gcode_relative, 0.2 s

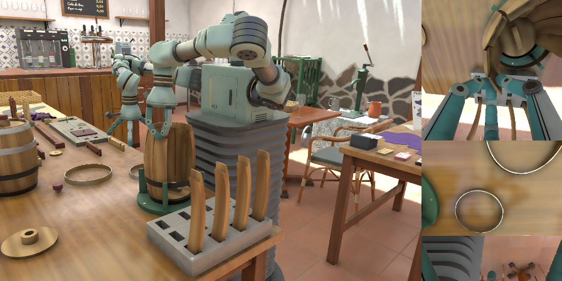R 391 -231 149, -1 0 -100, -50 -87 0, 142, tips 0 -108 127, 96 55 129, -95 55 129. L 457 100 262, 12 7 -99, -85 -50 -13, 3, tips 0 16 147, 5 -4 145, -5 -4 145. Base. Camera 966 925 545, -63 -72 -30, -76 65 3

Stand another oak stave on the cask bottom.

T2 G91 G1 X0.0 Y0.0 Z0.0 A0.0 B0.0 C0.0 S0.0
T2 M100 (thumb) 0.0 20.6 9.7
T2 M100 (index) 24.5 -14.6 15.6
T2 M100 (middle) -24.1 -14.1 15.5
